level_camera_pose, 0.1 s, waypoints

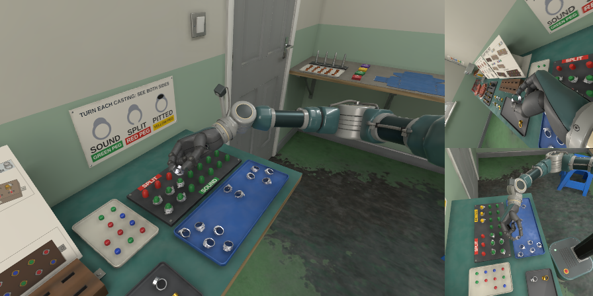R -94 346 450, -26 15 -96, -90 32 29, 9, tips 15 30 124, 15 66 125, 6 43 72, -9 41 64, -22 40 57. Base. Camera 550, 1 55 84, 100 -1 0
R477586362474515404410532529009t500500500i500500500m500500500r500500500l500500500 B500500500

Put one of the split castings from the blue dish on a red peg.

R459607367471562427422528556000t500504499i500498499l501500501
